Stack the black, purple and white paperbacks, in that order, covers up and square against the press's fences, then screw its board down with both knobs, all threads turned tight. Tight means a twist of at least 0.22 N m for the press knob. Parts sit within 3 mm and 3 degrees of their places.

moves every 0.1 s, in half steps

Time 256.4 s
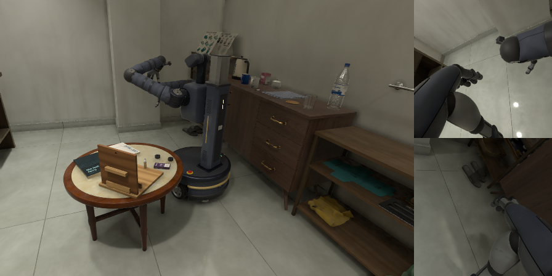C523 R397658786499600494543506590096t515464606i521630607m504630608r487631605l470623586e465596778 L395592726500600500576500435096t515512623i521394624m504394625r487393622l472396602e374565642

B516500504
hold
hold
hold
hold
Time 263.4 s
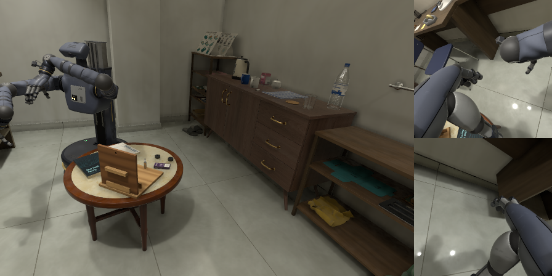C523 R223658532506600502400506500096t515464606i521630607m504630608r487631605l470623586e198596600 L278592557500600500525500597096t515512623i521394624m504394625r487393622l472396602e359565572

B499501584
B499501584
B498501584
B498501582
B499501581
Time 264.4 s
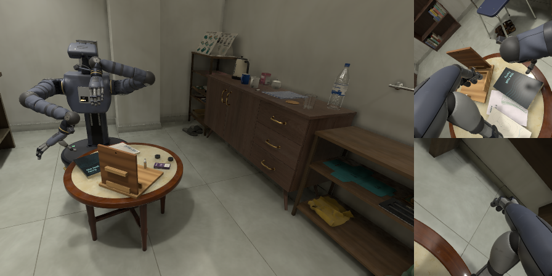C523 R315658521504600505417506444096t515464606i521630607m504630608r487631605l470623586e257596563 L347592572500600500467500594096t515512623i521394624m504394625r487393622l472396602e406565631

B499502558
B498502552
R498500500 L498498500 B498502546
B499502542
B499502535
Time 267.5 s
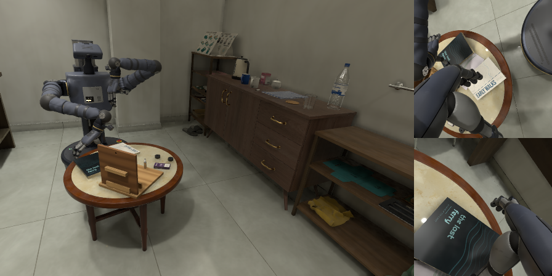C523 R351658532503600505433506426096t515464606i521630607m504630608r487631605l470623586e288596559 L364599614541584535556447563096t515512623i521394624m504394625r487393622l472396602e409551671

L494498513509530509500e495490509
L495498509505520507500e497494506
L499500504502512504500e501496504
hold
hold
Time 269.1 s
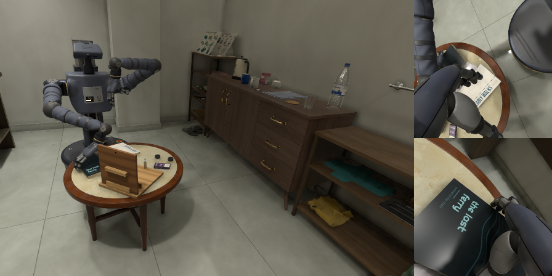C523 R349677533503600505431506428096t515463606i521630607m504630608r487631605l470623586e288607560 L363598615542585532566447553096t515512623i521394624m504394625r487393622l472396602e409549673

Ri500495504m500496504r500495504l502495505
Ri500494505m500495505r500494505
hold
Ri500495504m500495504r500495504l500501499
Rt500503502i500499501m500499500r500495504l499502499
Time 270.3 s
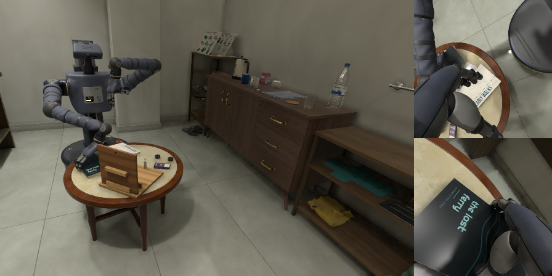C523 R349677533503600506431506427096t515465607i521624611m504624613r487623611l472616594e288607560 L363599615542585532566447553096t515512623i521394624m504394625r487393622l472396602e409549673

R496502497498490500500m500499501
R491502493498478500500e478488487
R487502492498468500500r501499500e469484482
R485502492498464500500t498504503
R485502492496462501500t497504503
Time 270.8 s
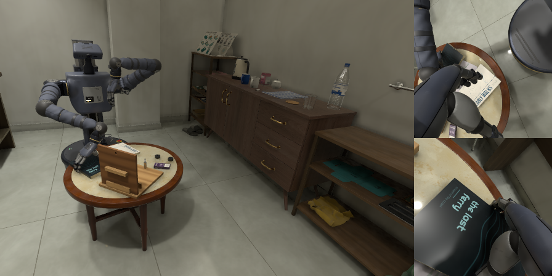C523 R347677531503600505451506413096t516465608i521624611m504623614r488623611l472616594e282605557 L363598615542585532566447553096t515512623i521394624m504394625r487393622l472396602e409549673

R485502492496462499500
R485502492498462498500
R485502490498462500500
R487500490496462501500e458488487
R487500492496464499500t498503502e462486489
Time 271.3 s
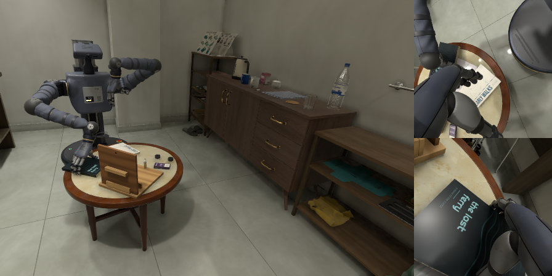C523 R343677529502600505484505401096t515465608i521624612m504623614r488623611l472616594e270602553 L364598615542585532567447553096t515512623i521394624m504394625r487393622l472396602e409549673

R485502490496464499500t498503501e458486489
R485502490496462499500
R485502490498462498500
R487502490498462498500
R485502490498464500500
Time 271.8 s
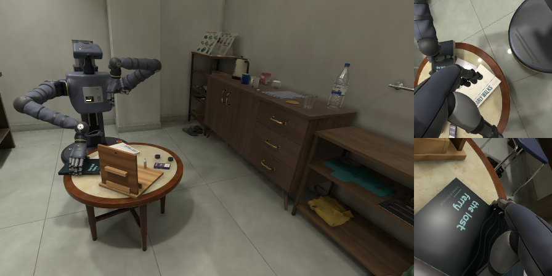C523 R339677526501600503519503402096t515465607i521624612m504623614r488622611l472616594e258600550 L363598616542585532566447553096t515512623i521394624m504394625r487393622l472396602e409549673

R485504490498464500500i501498502r500501500
R487504490498462498500e461490497
R487504490498462498500i501497502
R485504492498464498500r500499500
R485504490498464498500
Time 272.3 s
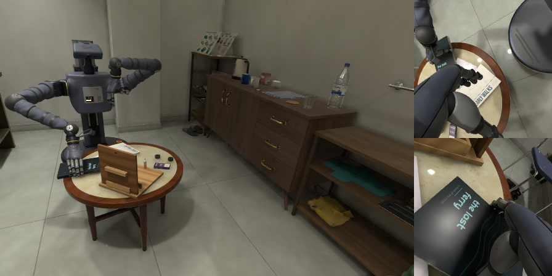C523 R335677524501600502550501414096t515465607i521624612m504623614r488622611l472616594e248598550 L363599616542585532566447553096t515512623i521394624m504394625r487393622l472396602e409549673

R486504488498462498500
R487504490498462500500r499501500
R485504490498462500500
R485506490498462498500e478488501
R485506490500464498500
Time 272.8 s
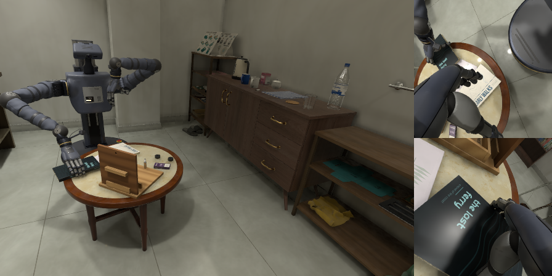C523 R331677522500600501577500437096t515465607i521624612m504623614r487623611l472616594e241596550 L363599616542585532566447553096t515512623i521394624m504394625r487393622l472396602e409550673

R484504488500464500500t499503503r500499501
R486506488500462500500
R487506490500462500500
R484506488498462498500r500498501
R486504488500462498500t499504503i500496503m500499501
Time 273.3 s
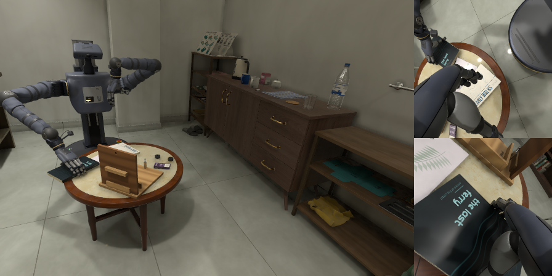C523 R327678519500600500594500467096t515465608i522624612m504623614r487621612l472616594e237594550 L363598616542585532566447553096t515512623i521394624m504394625r487393622l472396602e409550673

R486504488500464500500
R487506490500464498500
R487506492500466498500
R489506493502472498500e498522502
R494506497502484498500i499496502
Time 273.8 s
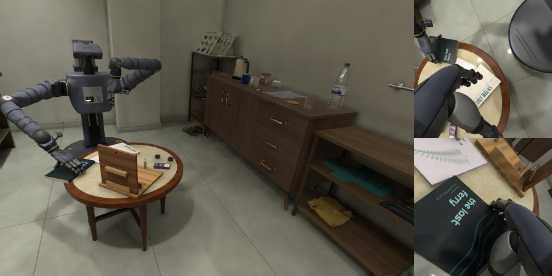C523 R325678517500600500600500495096t516466609i522624613m504622615r487621613l472616594e235602551 L363598616542585532566447553096t515512623i521394624m504394625r487393622l472396602e409550673

hold
R498506498
hold
R500500500500500500500
hold
Rt498504502i499494503m500499500l500498501
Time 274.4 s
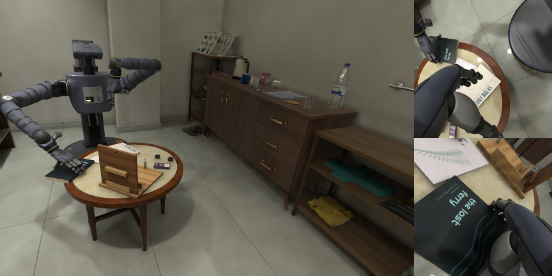C523 R324677517499600499600501496096t515466609i522624612m504622615r487621613l472616594e235602551 L364599615542585532566447553096t515512623i521394624m504394625r487393622l472396602e409550673

hold
R500500500500500500500
hold
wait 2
Rt500503502i499495503m500499501l500499501
Rt500501501i500498501l500501500
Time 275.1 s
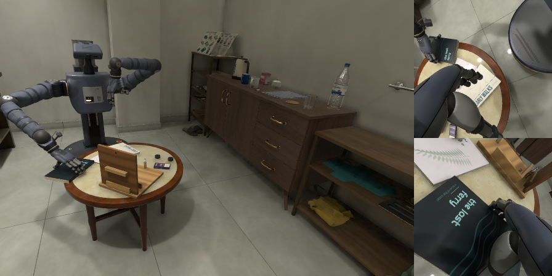C523 R325677517499600499600501495096t515466609i521623613m504622615r487621613l472613595e235601551 L363599615542585532566447553096t515512623i521394624m504394625r487393622l472396602e409550673

Rt500500499i500501500m500500499l500501500
Rt500498498i500502498m500502498r500502499l500502498
Rt500498498i500502498m500503498r500503498l500503497
Rl500502498
Rm500501499l500502498
R498492500501506494500
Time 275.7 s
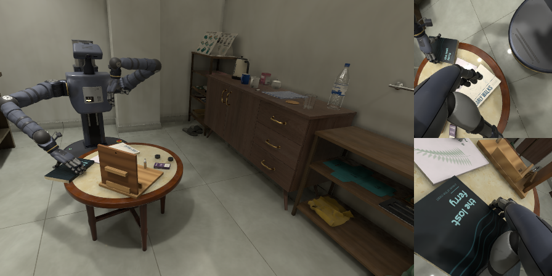C523 R324677517499600499600501496096t515464607i522626611m504624613r487623611l472615594e235601551 L363599615542585532566447553096t515512623i521394624m504394625r487393622l472396602e409550673

R496482499500514486500r500499500
R492480499497516480500t500502502i500501499m500502498r500504496l498508492
R488484504497514476500t500501501i499499501m500501500r500502498l498507493
R487490506497508474500t500505505i499496503m500498503r500499501l499503497
R485498506497504474500t500507506i500495504r500496504l500499501
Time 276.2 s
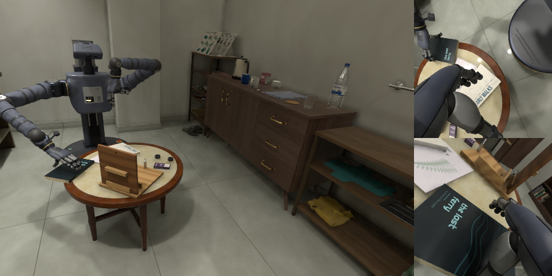C523 R323673517518598497597482484096t515466609i521625611m504625613r487625609l471619590e224603554 L363599615542585532566447553096t515512623i521394624m504394625r487393622l472396602e409550673

R485502506497500476500t500511508i500495504m500496504r500496504l501495505
R485504506497500476500t500505503i500495504m500494504r500495504
R485504506497500476500t500507505i500490507m500492506r500494504l500495505
R483504506497500476500t500507504i500494504m500494504r500493504l500495504
R485504506497500476500i500489507m500489507r500488507l500495504
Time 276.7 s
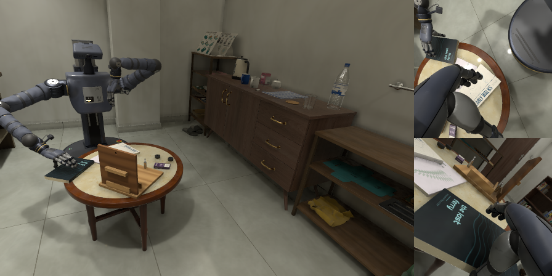C523 R319674519539592494591460485096t515478618i521614619m504616620r487617616l472612597e213614560 L363599615542585532567447553096t515512623i521394624m504394625r487393622l472396602e409550673

R484506504497500476500t500505503i500494504m500494504r500495503l500495504
R485506506497500476500t500506504i500491505m500488504r500489504l500491506
R485504506495500476500t500507504i500492503m500493501r500495502e479562539
R485504506495500476500t500511504i500489502m500488501r500490502l500491505e483566542
R484506504497500476500t500513502i500491501m500494500r500493501l500496502e490566544
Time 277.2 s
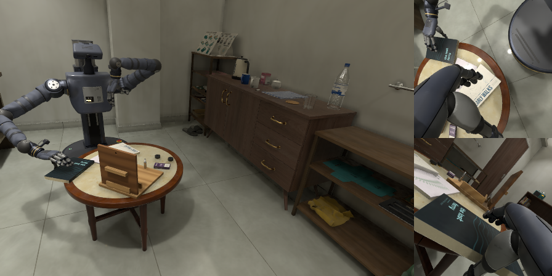C523 R316675520558581490580441487096t515488623i521601626m504602625r487604622l472601604e207630570 L363599615542585532567447553096t515512623i521394624m504394625r487393622l472396602e409550673

R484506504497500476500t500511501i500490500m500490500r500488500l500492504e496564545
R485506506495500476500t500511500i500496500m500494500r500495500l500498501e502564546
R485506506495500476500t500510500i500496500m500489500r500490500l501493503e506564548
R485506506497500476500i500496500m500498500l501494502e512562547
R487506506497500476500t500502500i500497500m500497500r500497500l500497501e518558546
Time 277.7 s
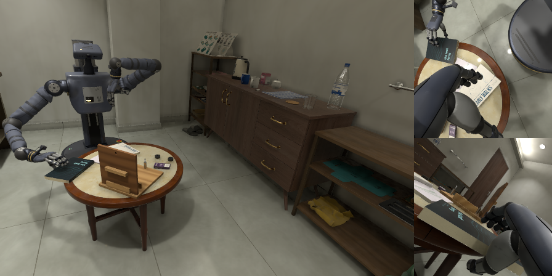C523 R312675522575565488564424490069t515506625i521591626m504589625r487589622l473592608e207647583 L364599615542585532567447553096t515512623i521394624m504394625r487393622l472396602e409550673

R486506504497500478500t500504500i500491500m500494500r500495500l500496501e526554545
R486506504497500478500t500510500i500489500m500488500r500489500l500489500e530552543
R485506506497500476500t500511500i500490500m500488500l500487501e531548540
R489508506495500476500t500510500i500489500m500488500r500488500l500489500e537544538
R493506505495500476500t500510500i500494500m500494500r500495500l500496500e544540531
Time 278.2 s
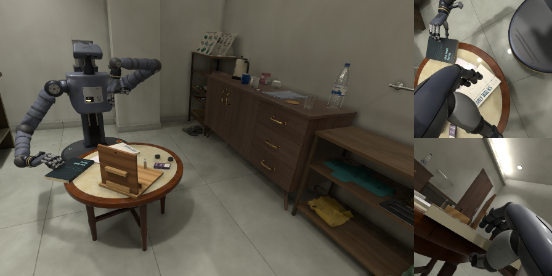C523 R309676523587547486546412493045t515517625i521577626m504576625r487577622l473578609e215660594 L363599615542585532566447553096t515512623i521394624m504394625r487393622l472396602e409550673

R501506504497500480500t500508500i500494500m500495500r500494500l500496500e543532523
R508504501498500486500t500503500i500495500m500496500r500495500l500496500
R516502498499500492500t500501500i500497500m500499500l500496500e533514504
R520500497t501507498i500494499m500497499e529512502
R516500498t500501500i500498500m500499500
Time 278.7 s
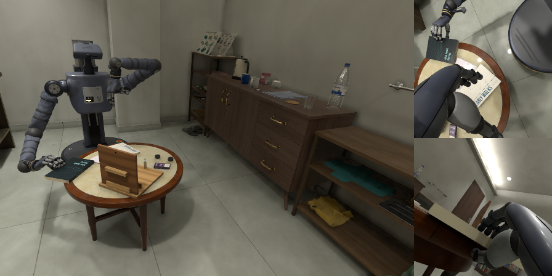C523 R311677523592536485536407494031t515524624i521569626m504570625r487570622l473572609e225666597 L363599615542585532566447553096t515512623i521394624m504394625r487393622l472396602e409550673

Rt500504499i500497499m500498500
Rt500498500i500501500
Rt500503500i500495500m500496500r500494500l500495500
Ri500496500m500495500
Rm500495500r500494500l500495500
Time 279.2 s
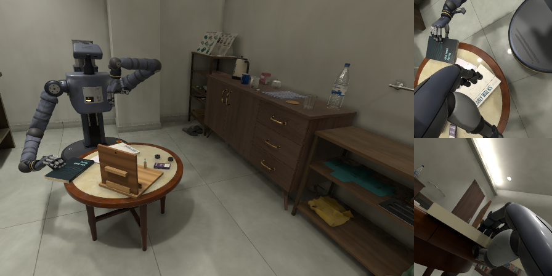C523 R312677523592536485536407494022t515528624i521565625m504565625r487564622l472568609e226666597 L363599615542585532566447553096t515512623i521394624m504394625r487393622l472396602e409550673

R500500500t500503500i500501500m500495500r500494500l500495500
Rt500503500i500501500m500501500r500494500l500494500
Rt500503500m500501500r500499499l500494500
Rt500501500l500494500
Rt501510497i500493498m500495498r501496498l500499500
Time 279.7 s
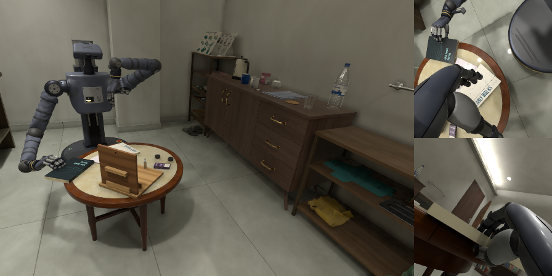C523 R312677523592536485536407494020t515531624i521566625m504565626r487563622l472559609e226666597 L363599615542585532566447553096t515512623i521394624m504394625r487393622l472396602e409550673

Rt502521492i500488496m500491497r501496499
Rt503528488i499484494m500489496r501495498
Ri499486496r500495498
Ri499486496
hold
Ri500486495
hold
R502492500
R506464499501500504500e495500505
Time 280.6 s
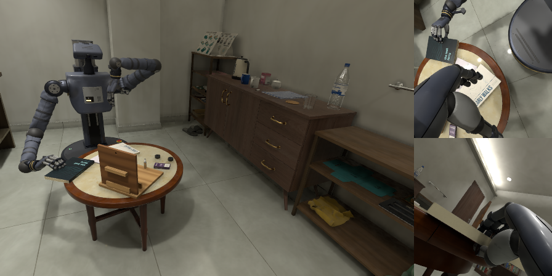C523 R313676523592536485535407494015t515533623i521562625m503563625r487562622l472561609e226666597 L363599615542585532566447553096t515512623i521394624m504394625r487393622l472396602e409550673

R510430499501500508500e484494500
R516402498504500512500e466478484
R518388498504500514500e453464468
R520384501502498514500t502523490m501492497e452452454
R525386509502496514500t500522491i499484494e454438441
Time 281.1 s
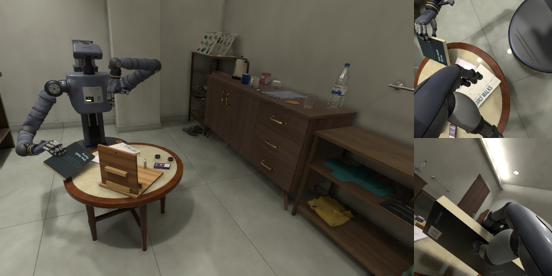C523 R317652523587547486546411493012t517536622i521564625m504562625r487560621l472561609e217659591 L363599615542585532566447553096t515512623i521394624m504394625r487393622l472396602e409550673

R531390520500492516500e459422433
R537396534501486520500e466412428
R542404547501480522500e482406426
R546410557501478524500
R546416559502478528500
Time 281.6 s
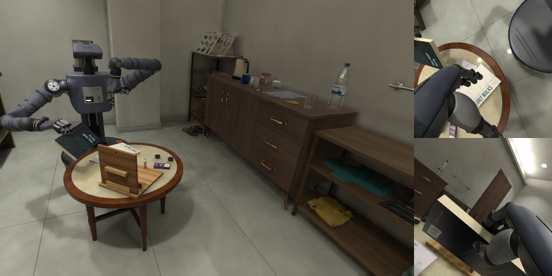C523 R327626533577563498563423500012t517536622i520564625m504562625r487560621l472561609e210635571 L364598615542585532566447553096t515512623i521394624m504394625r487393622l472396602e409549673

R546420557500480530500
R543428549498484533500t498522491
R537436540497490537500
R530446532497498537500
R525454523494504535500
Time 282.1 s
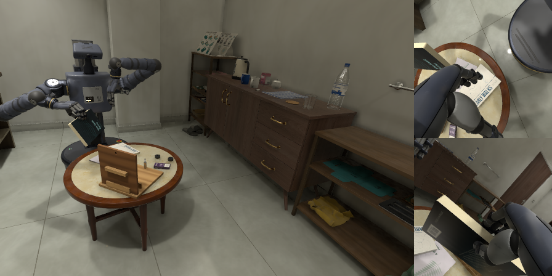C523 R337609546552585505585447509012t517536622i520563625m504562625r487560621l472561609e222615557 L364599615542585532566447553096t515512623i521394624m504394625r487393622l472396602e409549673

R522458513492510533500
R519458504490518532500
R516460498487522528500
R513462492487526524500
R510466487484530518500
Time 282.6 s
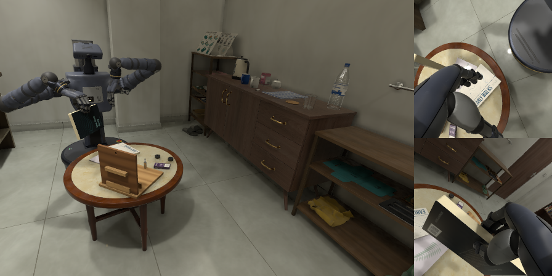C523 R341599546525596491597474497012t516536623i520563625m504562625r487560621l472561609e236599551 L364599615542585532566447553096t515512623i521394624m504394625r487393622l472396602e409549673

R508466483484532514500
R508468483485532510500t498521491
R508468483484532504500
R506472483482534500500
R504472483481534496500
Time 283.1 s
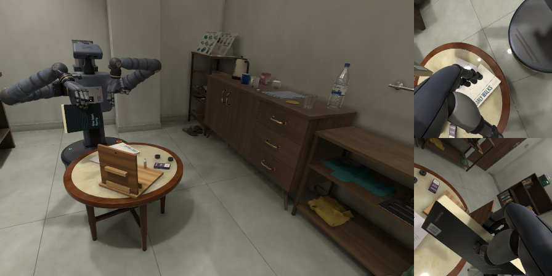C523 R342591540512595471593479470012t516536623i520563625m504562625r487560621l472561609e244589550 L364599615542585532566447553096t515512623i521394624m504394625r487393622l472396602e409549673

R504476483483532492500
R502482486482532488500
R500486488482532486500
R499490492482530484500e502494500
R499494494483526480500
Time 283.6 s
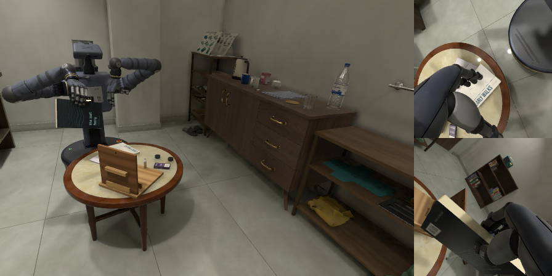C523 R343587535511587453577463448012t516536623i520563625m504562625r487560621l472561609e247586550 L364599615542585532566447553096t515512623i521394624m504394625r487393622l472396602e409550673

R498498496483526478500
R498502498483526478500
R498504498483524476500t497521492m501491496
R496506499483524476500
R496508501483524474500
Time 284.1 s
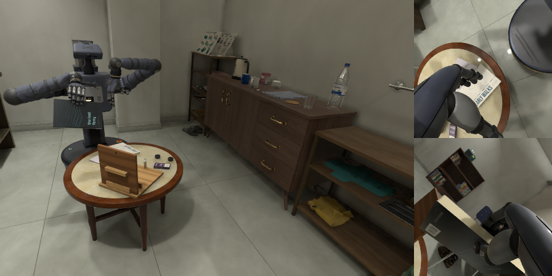C523 R342587534516576437553439440012t515535623i520563625m505562625r487561621l472561609e249590550 L364599615542585532566447553096t515512623i521394624m504394625r487393622l472396602e409550673

R498508502483522474500
R498508502483522476500
R496508502485518478500
R496506502488514481500t499523490m500492496
hold
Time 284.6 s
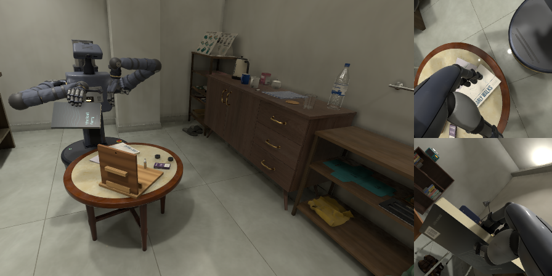C523 R341589534519562424526422443012t515534623i520562625m505561625r487561621l472561609e254595550 L364599615542585532566447553096t515512623i521394624m504394625r487393622l472396602e409550673

R500500500
hold
hold
R500496502e502494500 L498498500
R500486502e500480500 L498488500e500488500
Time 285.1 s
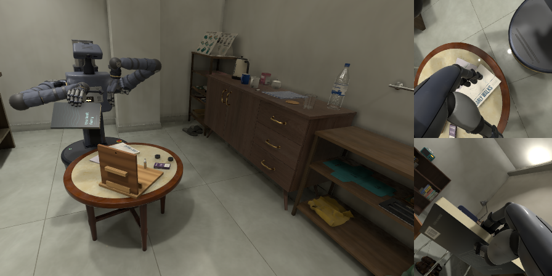C523 R342589534519562424526422443012t515535623i520562625m504561625r487561621l472561609e255595550 L363598615542585532566447553096t515512623i521394624m504394625r487393622l472396602e409549673

R498470502e500466500 L500470500e500472500
R498456500e500458500 L500458502e500460500
R498454500e500456500 L500456502e500456500
R500462500e500462500 L500464500e500462500
R500476502e502476500 L500478500e500476500
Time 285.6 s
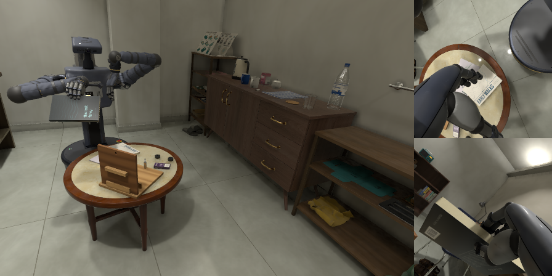C523 R341579534519562424526422443012t515535623i520562625m504561625r487561621l472561609e254585550 L363589615542585532566447553096t515512623i521394624m504394625r487393622l472396602e409540673

Re500490500
R500498500498500498500
R500498500
hold
hold
